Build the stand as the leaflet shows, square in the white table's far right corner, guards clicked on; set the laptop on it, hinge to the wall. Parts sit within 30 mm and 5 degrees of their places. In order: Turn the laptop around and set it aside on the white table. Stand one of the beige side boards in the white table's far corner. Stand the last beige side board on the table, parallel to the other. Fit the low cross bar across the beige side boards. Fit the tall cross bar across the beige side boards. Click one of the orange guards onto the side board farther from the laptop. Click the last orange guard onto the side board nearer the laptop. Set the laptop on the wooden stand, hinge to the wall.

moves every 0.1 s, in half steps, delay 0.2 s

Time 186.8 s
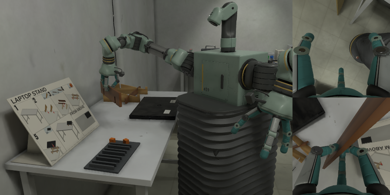C515 R449574572488596525407499463004t500485646i505506643m496506644e487517618 L578581408466594498439480576142t500582647i570459647m429459646e665547402

R476496643502532499500
R471498643500532500500
R471500643500532500500
R469502642500530500500
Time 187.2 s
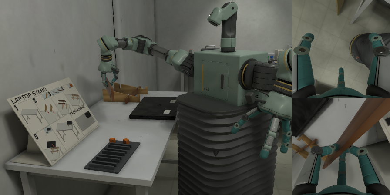C515 R445573595494596527402499479004t500485646i505506643m496506644e494523631 L578581408466594498439480576142t500582647i570459647m429459646e664547402

R469504642500530500500
R466506641500530500500
R466508641501532502500
R465510639502532499500
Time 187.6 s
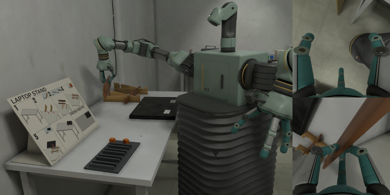C515 R439574618499596527400500496004t500485646i505506643m496506644e499530638 L578581409466594498439480576142t500582647i570459647m429459646e664547402

R466510637503530501500
R467508625501526502500
R470506611501524502500
R474504591501520502500
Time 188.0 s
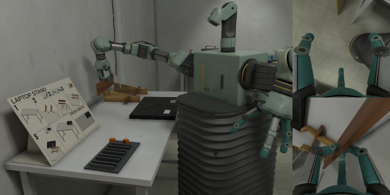C515 R433577640504596527401500513004t500485646i505506643m496506644e499533639 L578581409466594498439480576142t500582647i570459647m429459646e664547402

R481502573503516501500
R488500545
hold
hold
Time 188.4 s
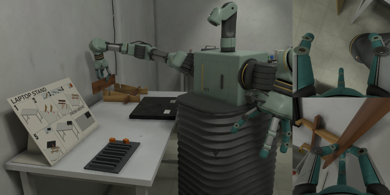C515 R429578655507596526403500525004t500485646i505506643m496506644e495533635 L577581409466594498438480576142t500582647i570459647m429459646e664547402

R500494500
hold
hold
hold
B498498500
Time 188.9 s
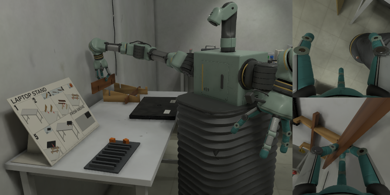C515 R428578657507596527403500525004t500485646i505506643m496506644e494532634 L578581409466594498438480576142t500582647i570459647m429459646e664547402

B490491500
B480481500
B469470501
B461463501
B456458500
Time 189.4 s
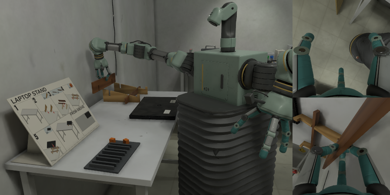C515 R429578660507596528403500525004t500485646i505506643m496506644e495532639 L579582412466594498438479576142t500582647i570459647m429459646e666547408

B455457500
B456457501
R499494494500500500500 B460461501
R502494495 B466468500
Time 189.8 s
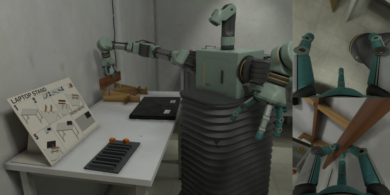C515 R437578686506596527403500525004t500485646i505506643m496506644e502533662 L586580437466594497438480576142t500582647i570459647m429459646e673547431

B475477500
B485486500
hold
hold
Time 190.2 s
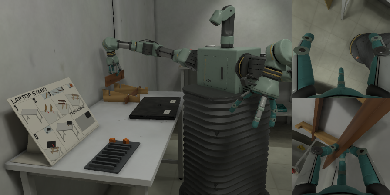C515 R442579705507596526403500525004t500485646i505506643m496506644e507532680 L592580457466594497438480576142t500582647i570459647m429459646e679547450

hold
hold
hold
hold
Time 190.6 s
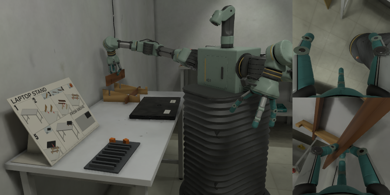C515 R442578705507596527403500525004t500485646i505506643m496506644e508532682 L592581457466594498438480576142t500582647i570459647m429459646e679547452

hold
hold
hold
hold
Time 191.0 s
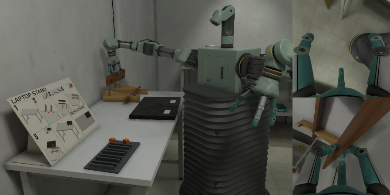C515 R443579706507596526403500525004t500485646i505506643m496506644e508533682 L592581458466594497438480576142t500582647i570459647m429459646e679547452

hold
hold
hold
hold
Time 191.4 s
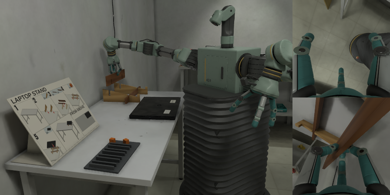C515 R443578706507596527403500525004t500485646i505506643m496506644e508533682 L592581458466594497438480576142t500582647i570459647m429459646e679547452

R495512503502500499500
R487528506504500498500
R482540508
R482538508504500500500
R487526506
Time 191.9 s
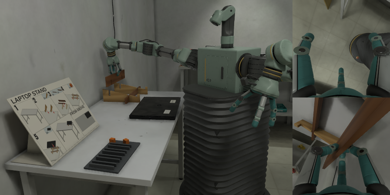C515 R442580706507596527403500525004t500485646i505506643m496506644e507533681 L592581458466594497438480576142t500582647i570459647m429459646e679547452

hold
hold
hold
hold
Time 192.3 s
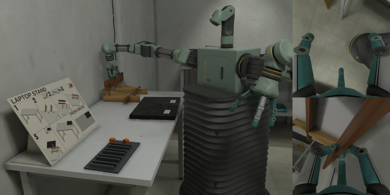C515 R439586707507595529403500525004t500485646i505506643m496506644e504535678 L592581458466594497438480576142t500582647i570459647m429459646e679547452

hold
hold
R505496496
R506496495
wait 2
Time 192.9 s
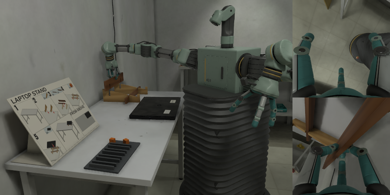C515 R439586707507595529403500525004t500485646i505506643m496506644e504535678 L592581458466594497438480576142t500582647i570459647m429459646e679547452

hold
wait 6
R502500504
R501506506
R501514506502500499500
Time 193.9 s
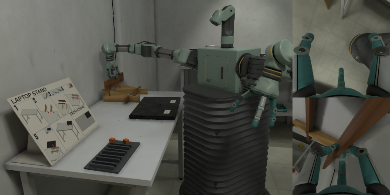C515 R439586707507595529403499525004t500485646i505506643m496506644e504535679 L592581458466594497438480576142t500582647i570459647m429459646e679547452

R502520504
R503528501
R504534498
R504538500
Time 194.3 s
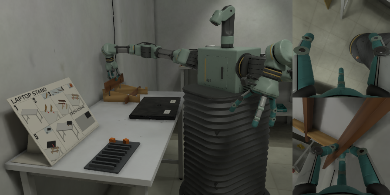C515 R439589708508595530403500525004t500485646i505506643m496506644e504536679 L592581458466594497438480576142t500582647i570459647m429459646e679547452

R504538500
R504534500
R504532498
R504532498
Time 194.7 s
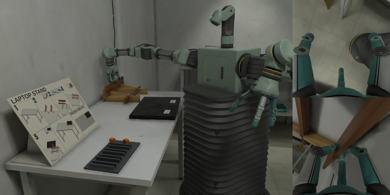C515 R439596708508595530403500525004t500485646i505506643m496506644e504539679 L592581458466594497438480576142t500582647i570459647m429459646e679547452

R502534499
R503544501
R502554504t500535474
R501558506
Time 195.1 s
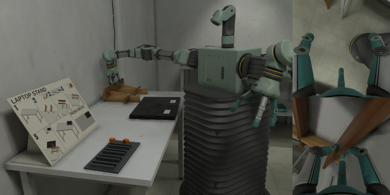C515 R439599707507595531403499525004t500486645i505507643m496507644e504540680 L593581457466594498438479576142t500582647i570459647m429459646e679547452

R501556506i467475462
hold
R503534505
hold
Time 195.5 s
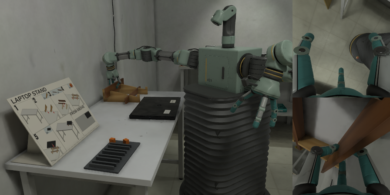C515 R439604707507595531403499525004t500487644i504508642m495508644e503542679 L593581457466594498438479576142t500582647i570459647m429459646e679547451

hold
R501518506
R501510506
R501504506
R503498505
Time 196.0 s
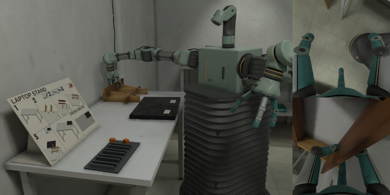C515 R439604707507595531403499525004t500487644i504508642m495508644e503543679 L593581457466594498438479576142t500582647i570459647m429459646e679547451

R502496504
R502494504
hold
hold
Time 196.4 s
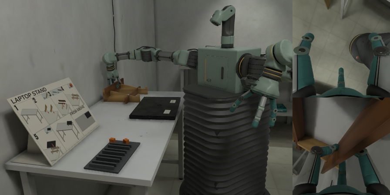C515 R439604708508595530403500525004t500486644i504508643m496507645e504542680 L592581457466594498438480576142t500582647i570459647m429459646e679547451

hold
hold
hold
hold
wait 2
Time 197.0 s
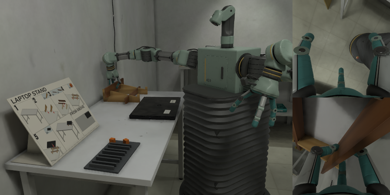C515 R439604708508595530403500525004t500486644i504508643m496507645e504542680 L592581458466594497438480576142t500582647i570459647m429459646e679547452

hold
hold
R503494497
R502492495
R501492493
R502492490
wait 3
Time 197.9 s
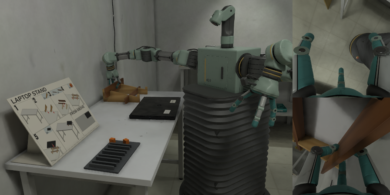C515 R439603707508595530403500525004t500486644i504508643m496507645e504542680 L592581458466594497438480576142t500582647i570459647m429459646e679547452

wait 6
R502498499
R503502501
R503508501
R503512501
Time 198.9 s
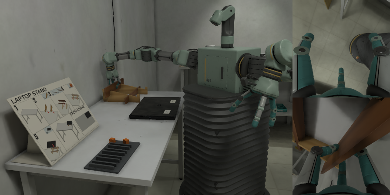C515 R439603707508595530403500525004t500486644i504508643m496507645e504542680 L592581458466594497438480576142t500582647i570459647m429459646e679547452

R503518501
R502524499
R504528498
R504530498
